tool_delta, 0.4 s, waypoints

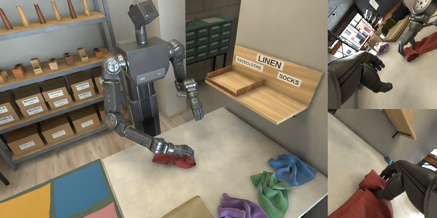R 68 874 747, 43 90 2, 90 -43 4, 32, tips 12 17 104, 18 62 105, 3 62 105, -10 62 102, -23 64 92. L 134 736 917, 12 97 -22, -15 24 96, 44, tips 12 -11 104, 18 -67 105, 4 -68 105, -11 -68 102, -23 -70 91. Base. Camera 907, -4 58 81, 100 8 0

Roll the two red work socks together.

R500498498503500500502t500499500i500501500m500501500r500501500l500501500 L500500500500500500501t500500500i500500500m500500500r500500500l500500500 B500500500
